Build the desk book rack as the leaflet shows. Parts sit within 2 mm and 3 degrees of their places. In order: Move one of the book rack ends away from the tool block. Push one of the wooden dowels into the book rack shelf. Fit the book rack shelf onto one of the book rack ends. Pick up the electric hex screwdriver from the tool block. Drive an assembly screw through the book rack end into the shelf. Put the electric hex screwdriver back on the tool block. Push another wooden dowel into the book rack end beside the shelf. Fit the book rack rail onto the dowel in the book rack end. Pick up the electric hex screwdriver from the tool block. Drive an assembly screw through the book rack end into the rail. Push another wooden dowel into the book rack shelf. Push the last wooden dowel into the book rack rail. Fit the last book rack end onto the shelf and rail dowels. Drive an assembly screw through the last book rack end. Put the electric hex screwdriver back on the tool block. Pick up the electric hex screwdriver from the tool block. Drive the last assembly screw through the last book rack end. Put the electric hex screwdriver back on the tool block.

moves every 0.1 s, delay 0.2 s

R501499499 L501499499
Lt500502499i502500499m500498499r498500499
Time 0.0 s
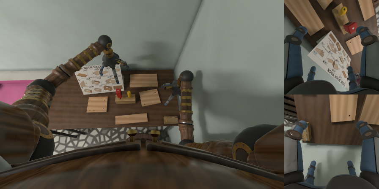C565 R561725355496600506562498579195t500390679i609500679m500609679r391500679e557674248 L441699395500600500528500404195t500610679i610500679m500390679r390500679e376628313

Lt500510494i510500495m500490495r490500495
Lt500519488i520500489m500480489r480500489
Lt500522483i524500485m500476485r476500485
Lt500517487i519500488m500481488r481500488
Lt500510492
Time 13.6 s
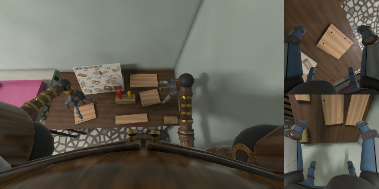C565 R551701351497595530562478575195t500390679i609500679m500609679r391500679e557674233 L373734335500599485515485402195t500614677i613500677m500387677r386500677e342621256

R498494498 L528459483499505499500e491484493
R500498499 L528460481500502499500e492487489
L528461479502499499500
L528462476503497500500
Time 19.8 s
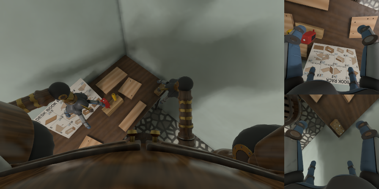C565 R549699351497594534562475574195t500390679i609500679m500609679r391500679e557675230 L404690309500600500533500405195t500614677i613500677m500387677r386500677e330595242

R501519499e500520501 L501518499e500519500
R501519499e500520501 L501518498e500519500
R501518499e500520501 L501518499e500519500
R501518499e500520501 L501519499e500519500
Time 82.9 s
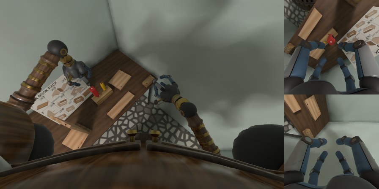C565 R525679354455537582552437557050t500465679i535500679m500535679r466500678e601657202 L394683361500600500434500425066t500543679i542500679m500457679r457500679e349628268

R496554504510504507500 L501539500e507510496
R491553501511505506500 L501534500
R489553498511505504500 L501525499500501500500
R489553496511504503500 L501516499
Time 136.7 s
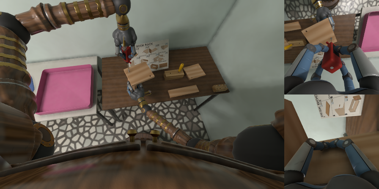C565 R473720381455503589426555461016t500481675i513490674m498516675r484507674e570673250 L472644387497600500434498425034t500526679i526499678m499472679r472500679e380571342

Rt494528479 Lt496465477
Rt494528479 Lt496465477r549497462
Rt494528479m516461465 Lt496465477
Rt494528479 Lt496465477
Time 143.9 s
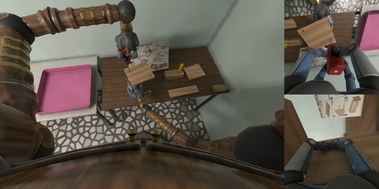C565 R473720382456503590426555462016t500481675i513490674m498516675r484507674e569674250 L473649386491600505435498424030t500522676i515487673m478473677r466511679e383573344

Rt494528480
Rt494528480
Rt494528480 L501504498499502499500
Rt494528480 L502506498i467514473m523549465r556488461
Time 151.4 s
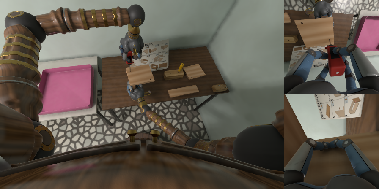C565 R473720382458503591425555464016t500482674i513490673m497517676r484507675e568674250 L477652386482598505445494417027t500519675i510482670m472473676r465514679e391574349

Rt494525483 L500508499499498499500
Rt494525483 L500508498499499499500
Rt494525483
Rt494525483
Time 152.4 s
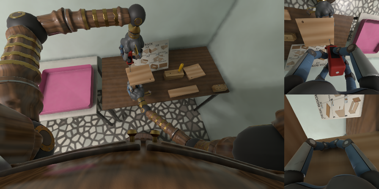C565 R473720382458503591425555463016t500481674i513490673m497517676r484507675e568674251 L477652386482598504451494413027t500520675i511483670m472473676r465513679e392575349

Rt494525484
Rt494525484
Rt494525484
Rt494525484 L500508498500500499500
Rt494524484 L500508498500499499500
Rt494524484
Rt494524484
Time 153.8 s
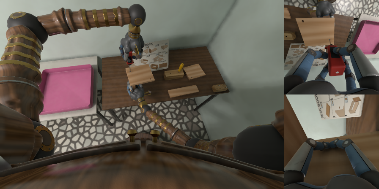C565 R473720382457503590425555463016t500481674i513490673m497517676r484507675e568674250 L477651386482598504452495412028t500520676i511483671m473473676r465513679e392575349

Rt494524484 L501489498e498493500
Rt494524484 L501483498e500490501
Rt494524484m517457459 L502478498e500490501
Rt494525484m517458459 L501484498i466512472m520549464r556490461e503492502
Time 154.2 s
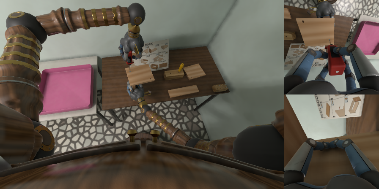C565 R473720381457503590425555463016t500481674i513490674m497517675r484507675e569673249 L477649385483598503452495412030t500522677i514486672m477473677r465511680e392572348

Rt494525484 L501491499t500467477i465510471m516549464r555492462
Rt494525484 Li464509470m515549464
Rt494525483
Rt494525483 Li464508470m514549464r555494462
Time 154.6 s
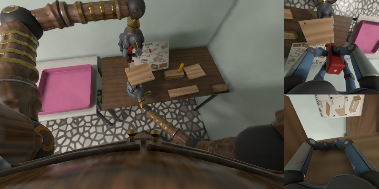C565 R473720381456503590425555462016t500481675i513490674m497516675r484507675e569673250 L477643385483598503452495413031t500523678i516489673m481472678r466509680e391570349

Rt494525483
Rt494525483 L500499499500499500500
Rt494525483i469531473r536474469 Lt501467477i465507470m514548464r555494462
Rt494525483
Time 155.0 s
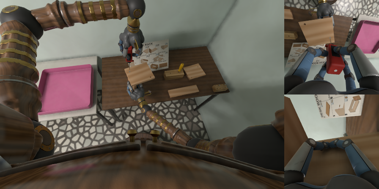C565 R473720381456503590426555462016t500481675i513490674m498516675r485507674e570673250 L477644385483599503452495412031t500523678i516488673m480472678r466510680e391570348

Rt494525483 Lt501467477i465506471m513548465r554495463
Rt494525483 Lt501467477
Rt494525483m516459460 Lt501467477r555495462
Rt494525483 Lt501468477i467507472
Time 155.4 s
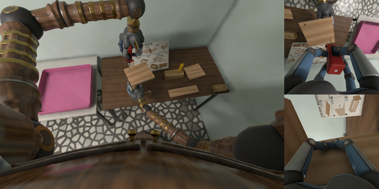C565 R473720381455503589426555461016t500481675i513490674m498516675r485507674e570673250 L477644386483599503452494412030t500523677i515487672m478473677r466511680e391570348

Rt494525483r535473469 Lt502468477i468508473
Rt494525483 L500499499t502468477i468508473
Rt494525483 Lt502468478r555494462
Rt494525483 Lt502468478
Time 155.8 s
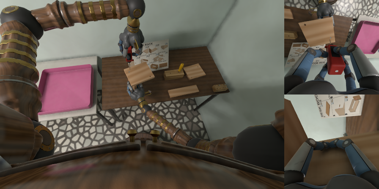C565 R473720381455503589426555461016t500481675i513489674m498516674r485507674e570673250 L477644386483599503452494412029t500522677i514486672m476473677r466512680e391570348

Rt494525483m516459461 Lt502468478
Rt494525483r535473470 Lt502468478i468508474r555495462
Rt494526483 Lt502468477m516548465
Rt494526483 Lt502468478i468507474
Rt494526483 Lt502468478
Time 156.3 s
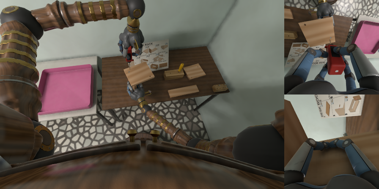C565 R473720381455503589426555461016t500481675i513489674m499516674r485507674e570673250 L477644386483599503452494412029t500522677i513485671m476473676r465513680e391570348

Rt494526483 Lt502468478i470508475m518547466
Rt494526482 Lt502469478
Rt494526482 L497498497t502469478r556493462
Rt494526482 L491496493501502501500t502469478
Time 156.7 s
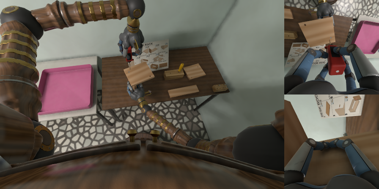C565 R473720381455503589426555461016t500481675i513489674m499516674r485507674e570673250 L477644386483599503452494412028t500522677i512484671m474473676r465513680e391570348

R500499499t494526482r534473470 L482493487502504501500t502469478i471509476
R500492499t494526482 L471491480502506501500t502469478
R501482500499500499500t494526482 L461490476501507501500t502469478e461492479
R501473499498500501500t494526483 L456490474500508501500t502469478e458489475
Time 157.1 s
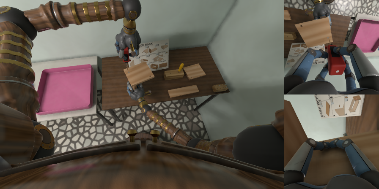C565 R473719381455504589426555461016t500481675i513489674m499516675r485507674e570673249 L469642380482598506447496415028t500522677i512484671m474473676r465513680e382569344

R503473498495501503500t494526483 L458492475498509500500t502469478e460493473
R506476498492502507500t494526482r533472471 L465495480497508499500t502469478e465498474
R508479499491502509500t494525482 L471497485497506499500t502468478e472501477
R508483499490502510500t494526482i468532472m513459461e498500489 L472499486497506499500t502468478i471510476e474501476
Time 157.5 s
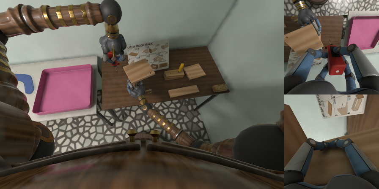C565 R475709381457508590422547458015t500481675i514489674m501516674r486508673e574673245 L451639371484598507437496423028t500522677i512484671m474473676r465513680e365566331

R508486501488503512500t494526482 L467499485496506498500t502468478e469500470
R508489502487503515500t494526482 L460500483495507498500t502468478e467503464
R506492501486503517500t494526482r532472472 L455501482496508497500t502468477e465504457
R507493502485504518500t494526482 L453501480496509497500t502468477e467502454
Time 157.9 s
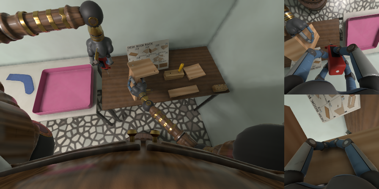C565 R478705382458516589413522455015t500481675i514488674m501516674r487508673e575673241 L435640364488599503429493430028t500522677i512484671m474473676r465513680e350567317

R509494502485505519500t494526482m512459462 L452500479497508498500t502468477e469502451
R510495502486506520500t494526482e503501503 L453500479498507498500t502468477r556492461e472499449
R510497502486506520500t494526482e501503503 L454500478500507499500t502468477e475497447
R510498503486506520500t494526481e500502503 L454498477501507501500t502468477e478497445
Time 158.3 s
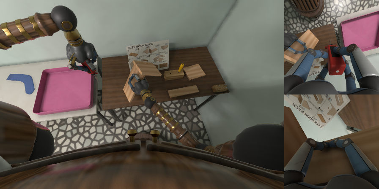C565 R481703384458523588409484461015t500481675i514488674m501516674r487508673e578672243 L414641356493600500420495440028t500521677i512484671m474473676r465513680e336568294

R509496503487507520500t494526481m511460462e498500502 L454496476503506502500t502468477e481495443
R509498502488507520500t494527481e497500501 L454496475504506502500t502468477e485495441
R509497502489507520500t494527481m510460463e496501499 L457495475504505502500t502468477e489494443
R509498503489507521500t494527481r531472473e495501499 L461494476503504503500t502468478m520547467e493494447
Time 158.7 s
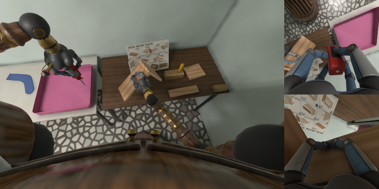C565 R485703386458528586417449477015t500480675i514487674m502515674r487508673e579672242 L393641346493600505415496448028t500521677i512484671m474473676r465513680e327566267

R509497503489507521500t494527481e495501499 L470495481503503503500t502468478e497495460
R509498502490508521500t494527481e495501498 L481496488502502502500t502468477
R509499503491508522500t494527481 L491497494t502468477
R509499503491507522500t494527481m509460463 L497497498t502468477
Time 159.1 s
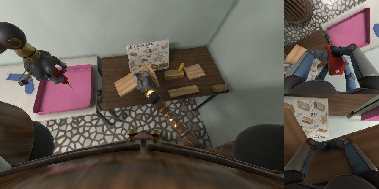C565 R489703388458528586438421496015t500480675i514487674m502515674r487508673e577673242 L379639339490599509412496453028t500521677i512484671m474473676r465513680e325564248

R509498503491506523500t494527481 L501498499500500501500t502468477
R509498502492506523500t494527481 Lt502468477
R509498502493506523500t494528481 Lt502468477i471511477
R508498501494506523500t495528481i468534473m508461464 Lt502468477
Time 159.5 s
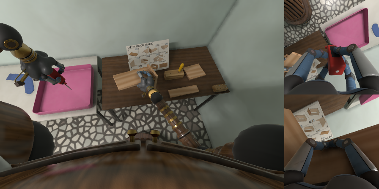C565 R492703390458524587471405512015t500480675i514487674m502515674r487508673e575673239 L378639339490599509412495453028t500521677i512484671m474473676r465513680e325563247

R508503501494505524500t495528481 Lt502468477
R509509502494504524500t495528480 Lt502468477
R509518503494504524500t495528480 Lt502468477
R509526503494503525500t495528480 Lt502468477
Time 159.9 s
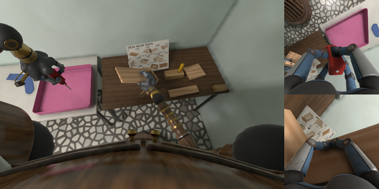C565 R496705392457516589509403522015t500480675i514487674m502515674r487508673e572673237 L378639339489599509412495453028t500522677i512485671m474473676r465513680e325563247

R509531502495503525500t495528480m507461464 Lt502468477
R508531502495502525500t495528480 Lt502468477
R508530502495502523500t495528480 Lt502468477
R506529502496501520500t495528480r530472474 Lt502468477
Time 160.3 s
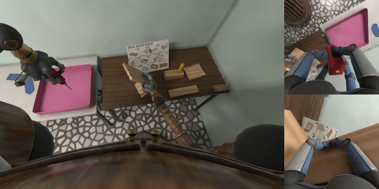C565 R499719394456506590546416528015t500480675i513486674m502515674r487508673e569674242 L378639339489599509412495453028t500522677i512485671m474473676r465513680e325563247

R505524501497500514500t495528480i469534474m507461465 Lt502468477
R502518499498500506500t495528480 Lt502468477
R501509499498500502500t495528480m506461465 Lt502468477
R501503498t495528479 Lt502468477
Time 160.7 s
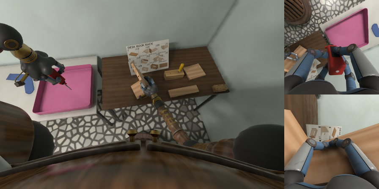C565 R501730394456500590563429530015t500480675i513487674m502515674r487508673e563674248 L378639338489599509412495453028t500522677i512485671m474473676r465513680e325563247

Rt495528479m507461465 Lt502468477
Rt495528479 Lt502468477
Rt495528479 Lt502468477
Rt495528479 Lt502468477
Rt495528479m506461465 Lt502468477
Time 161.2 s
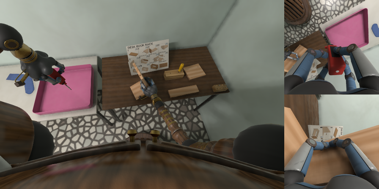C565 R501731394456501590564430532015t500480675i513487674m501515674r487508673e563674249 L378639339489599509412495453028t500522677i512485671m474473676r465513680e325563247

Rt495528479 Lt502468477r556492461
Rt495528479 Lt502468477
Rt495529479m506462466 Lt502468477
Rt495529479 Lt502468477i472512477
Rt495529479 Lt502468477
Rt495529479r531472473 Lt502468477
Rt495529479 L502497498t502468477
Rt495529479 Lt502468477
Rt495529479 Lt502468477
Rt495529479m505462466 Lt502468477
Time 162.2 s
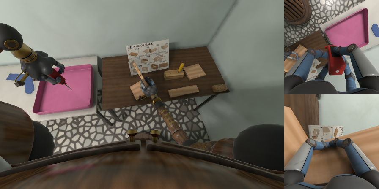C565 R501731394456501590563430532015t500480675i513487674m501515674r487508673e563674249 L378639339489599509412495453028t500522677i512485671m474473676r465513680e325563247

Rt495529479i470534475 Lt502468477
R501499499500500501500t495529479 Lt502468477i472512478
R501501500498500505500t495529479 Lt502467477
R500504501496500509500t495529479 Lt502467477
R500506501495500512500t496529479 Lt502467477
R499505501494500513500t496529479 Lt502467477
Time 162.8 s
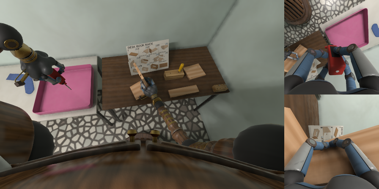C565 R501732395456501590567434534015t500481675i513487674m501515674r487508673e561674250 L378639339489599509412495453028t500522677i512485671m474473676r465513680e325563247

R500505501494500513500t496529479 Lt502467477
R501502500496500510500t496529479m504462467 Lt502467477
R501499499498500505500t496529479m503462467 Lt502467477
R501498499t496529478 Lt502467477
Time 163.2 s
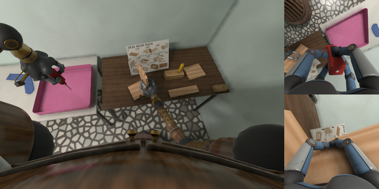C565 R501736395455500590578451539014t500480675i513487673m501515673r487508673e558674252 L378639338489599509412495453028t500522677i512485671m474473676r465513680e325563247

Rt496529478 Lt502467476
Rt496529478 Lt502467476
Rt496529478 Lt502467476
Rt496529478 Lt502467476
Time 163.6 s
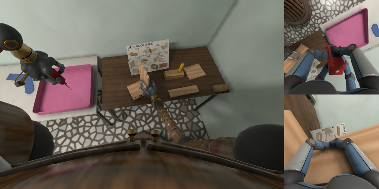C565 R501736396455500589579452539014t500481675i513487673m501514673r487508673e557674252 L378639338489599509412495453028t500521677i512485671m474473676r465513680e325563247

Rt496529478m502462467 Lt502467476
Rt496529478 Lt502467476
Rt496529478 Lt502467476
Rt496529478 Lt502467476
R501499499498500502500t496529478 Lt502467476
R501504498495500504500t496529478 Lt502467476
R501508498493500505500t496529478m501463468 Lt502467476
R501509499495500504500t496529478 Lt502467476
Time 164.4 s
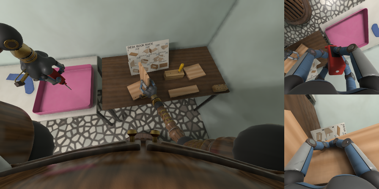C565 R501737396455500589579454540014t500481675i513487673m501514673r487508673e557674252 L378639338489599509412495453028t500521677i512485671m474473676r465513680e325563247

R501508499497500503500t496530478i471534476 Lt502467476
R500507499t496530478 Lt502467476i472513478r556491460
R500504499t496530478 Lt502467476
R501501498499500501500t496529478 Lt502467476m520547468
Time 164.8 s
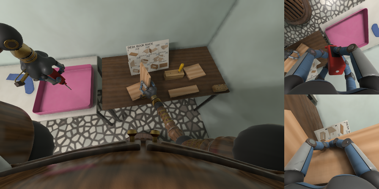C565 R501742395455503589581460542014t500481675i513487673m501515673r487508673e554674254 L378639338489599509412495453028t500521677i512485671m474473676r465513680e325563247

Rt496529478 L502498498t502467476
Rt496529478m500462468 Lt502467476
Rt496529478 Lt502467476
R501497499t496530478 Lt502467476
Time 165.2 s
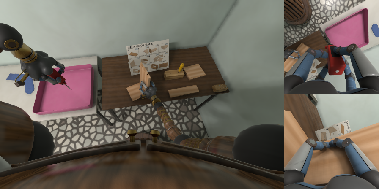C565 R501742396455503589582461542014t500481675i513487673m502515674r487508673e553674255 L378639338489599509412495453028t500522677i512485671m475473676r465513680e325563247

Rt496530478 Lt502467476
Rt496530478 Lt502467476
Rt497530478m499463468 Lt502467476
R501497499499500500500t497530477 Lt502467476
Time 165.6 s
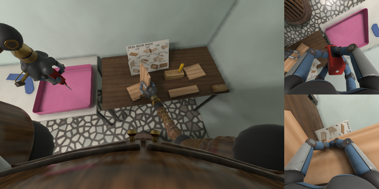C565 R501742396455504589581460542014t500481675i513487673m501515674r487508673e554674255 L378639338489599509412495453028t500522677i512485671m475473676r465513680e325563247

Rt497530477 Lt502467476
Rt497530477 Lt502467476
Ri472535477 Lt502467476
R501497498499500500500t500529478r530471474 Lt502467476
Ri473535477m500463469 Lt502467476
Rm500464469 Lt502467476
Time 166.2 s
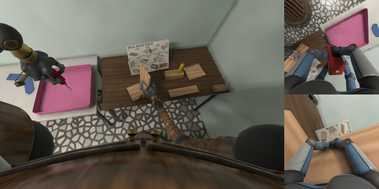C565 R501742396455504589581460543014t500481675i513487673m501515673r487508673e555674254 L378639338489599509412495453028t500522677i512485671m475473676r465513680e325563247

Rt500529477i474536477 Lt502467476
R500499499501500501500t500526480i474531478m500467473r529475475 Lt502467476i472513479
R500500499501500500500t500511492i489516493m501484490r515489490 Lt502467476
R500501498501500499500t500498500i503502501m502501500r498499500 Lt502467475
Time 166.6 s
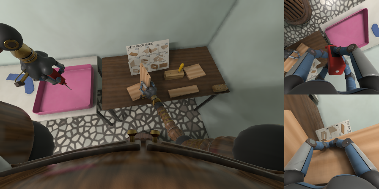C565 R501742395455504589581459542014t500481674i513487673m501515674r487508673e554674254 L378639338489599509412495453029t500522677i512485671m475473676r465513680e325563247

R500501498502500496500t500497500i504502501m502502500r497499500 Lt502467475i472513478
R500501498504500493500t500497500i504502500m502502499r497498500 Lt502467475
R501499497505500492500t500497500i504502500m501501499r497498500 Lt502467475
R502498497505500492500t500496500i504501500m501502499r496498500 Lt502467476
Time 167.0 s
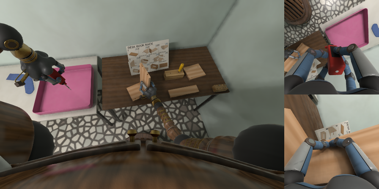C565 R501743396455503589579454541021t500477675i517487674m501518674r484509673e553674256 L378639338489599509412495453029t500521677i512485671m475473676r465513680e325563247

R502498497505500491500t500488502i517505503m500514502r483495503 Lt502467476m519547467r556492460
R501497498506500490500t500487503i520510504m499520504r481494504 Lt502467476
R501497498506501490500i515510504m499516504r485494504 Lt502467475
R501497498506501490500t500497502m499507503 Lt502467475
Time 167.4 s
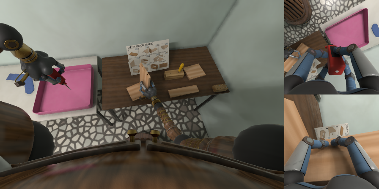C565 R501742395456502590572440536039t500468676i528491675m502527675r474505675e554674255 L378639339490599509412495453029t500521677i512485671m475473676r465513680e325563247

R501498498505500493500t500499501i502503501 Lt502467475
R501499498r498499501 Lt502467475
R503499494 Lt502467475
R506499487500500500500i499500501m499500500 Lt502467475
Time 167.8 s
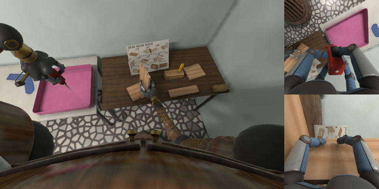C565 R501741395456500590564429531056t500462678i538499678m501538679r463500678e554674255 L378639339489599509412495453029t500521677i512485671m475473676r465513680e325563248

R512499477 Lt502467475
R517498468 Lt502467475
R519499462 Lt502467475
R520499461 Lt502467475
